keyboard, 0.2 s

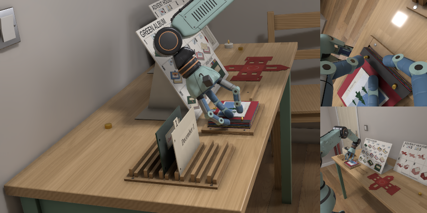R 134 459 1099, 58 79 -20, -75 61 25, 35, tips 0 -26 146, 22 13 146, -22 12 146. Base. Camera 503, -4 35 93, 99 11 0

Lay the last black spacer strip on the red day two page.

> a1 r6 z11 middle 0 1 0
